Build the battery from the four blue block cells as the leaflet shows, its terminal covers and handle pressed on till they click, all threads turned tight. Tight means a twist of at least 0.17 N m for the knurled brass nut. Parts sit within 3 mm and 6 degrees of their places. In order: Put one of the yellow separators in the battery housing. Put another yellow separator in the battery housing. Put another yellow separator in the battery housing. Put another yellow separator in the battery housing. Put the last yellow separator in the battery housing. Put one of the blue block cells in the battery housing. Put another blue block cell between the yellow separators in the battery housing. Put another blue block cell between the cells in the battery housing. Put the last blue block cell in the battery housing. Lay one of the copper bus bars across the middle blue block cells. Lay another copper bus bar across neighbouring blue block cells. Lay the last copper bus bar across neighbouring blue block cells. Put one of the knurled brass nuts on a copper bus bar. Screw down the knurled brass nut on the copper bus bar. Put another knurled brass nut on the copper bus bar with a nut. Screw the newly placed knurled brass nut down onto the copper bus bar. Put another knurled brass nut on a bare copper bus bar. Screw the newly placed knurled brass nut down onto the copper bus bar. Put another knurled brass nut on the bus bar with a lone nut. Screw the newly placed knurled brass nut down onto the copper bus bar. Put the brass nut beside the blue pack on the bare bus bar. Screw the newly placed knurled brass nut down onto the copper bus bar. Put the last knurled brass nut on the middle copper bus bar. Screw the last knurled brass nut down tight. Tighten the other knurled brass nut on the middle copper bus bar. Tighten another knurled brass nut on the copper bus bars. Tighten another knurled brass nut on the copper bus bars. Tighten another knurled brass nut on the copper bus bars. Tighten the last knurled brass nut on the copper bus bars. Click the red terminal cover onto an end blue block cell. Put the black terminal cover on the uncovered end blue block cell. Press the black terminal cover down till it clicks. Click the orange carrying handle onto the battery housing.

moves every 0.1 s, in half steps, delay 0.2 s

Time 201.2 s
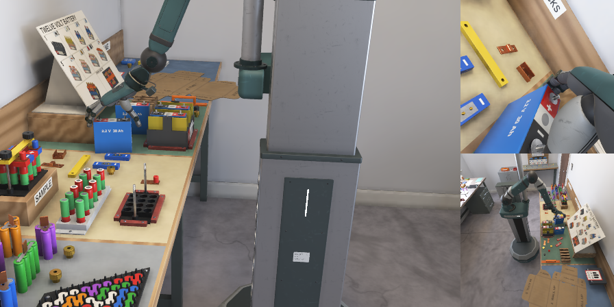C522 R418633628494599514401497484096t515475615i521619616m504620617e490504628

Ri500499500m500494503
Rt500502501m500495503
Rt500502501i500501499m500495503
Rm500501500
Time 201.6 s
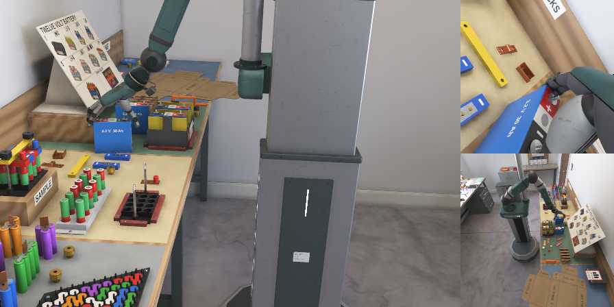C522 R418633628494599514401497484096t515479618i521617618m504613621e491504628

Rt500502501m500501499
Rt500502501
Rt500502501
Rt500503502
hold
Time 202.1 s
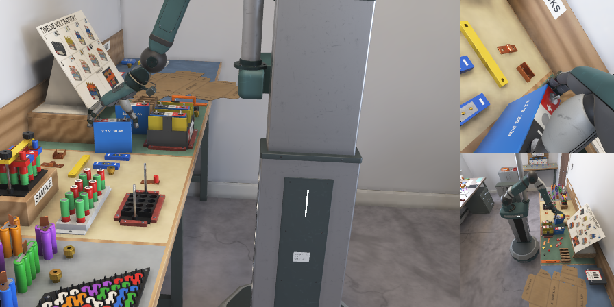C522 R418633628494599514401497484096t515482620i521618617m504613622e490504628

Rt500503502
Rt500503502
Rt500506502i500496502m500496501
Rt501524504i500485506m500490502
Rt502542503i499474507m500483502
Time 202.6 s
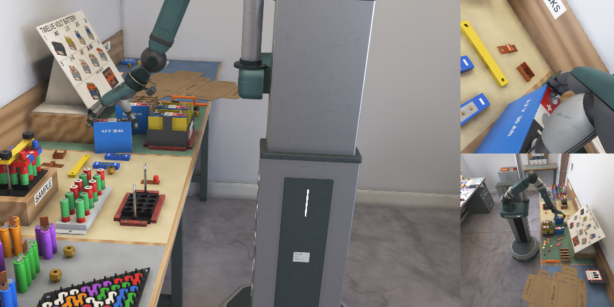C522 R418633628495599514401497484096t514484621i521618617m504614622e491504628

Rt502546501i499472507m500481502
Rt501541501m500481502
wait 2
Rm501481502
hold
R500498503
R500480503
R500458503
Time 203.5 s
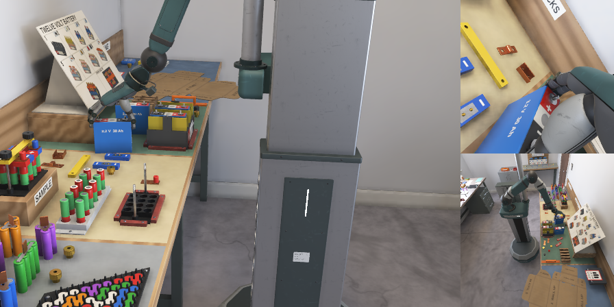C522 R418633627494599513401496484096t515492623i520612619m504611622e491504628

R499430501
R501408501
R504388504
R515378511500502500500
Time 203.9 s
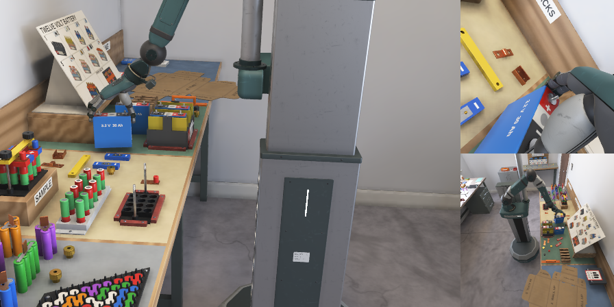C522 R418626627495599514401497484096t516492623i521612619m504611623e494499628

R546396532500506500500t500541500i500476506
R583426552500512500500
R607462564500516500500
R614482565500516500500
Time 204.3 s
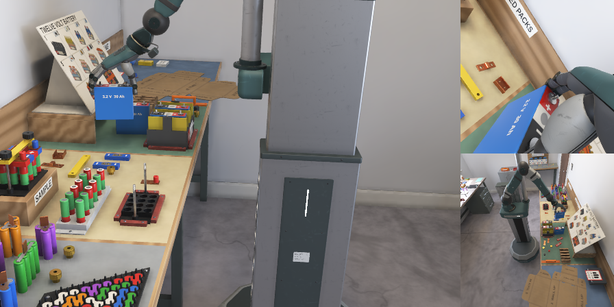C522 R422604630495599514401497486096t516493623i521613618m504612623e509485629

R615494558501516499500t498539499i499474506m500478502
R608498549501516499500
R588500538500512500500
R563498526500510500500
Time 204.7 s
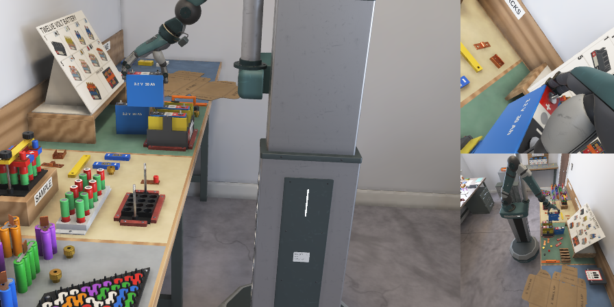C522 R444600643496599514400496497096t516493624i521614618m504613622e525475633

R535498516
hold
hold
hold
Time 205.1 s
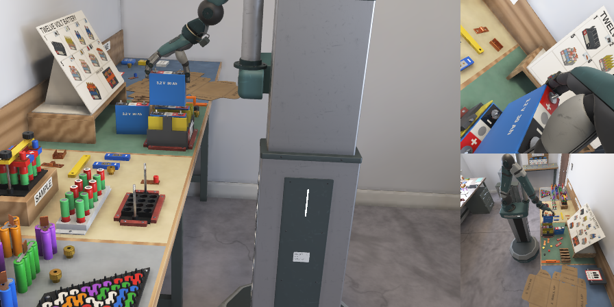C522 R458600648497599514400496504096t516494624i521614618m504613622e532472634

R501494501
hold
B503500500
B512500500
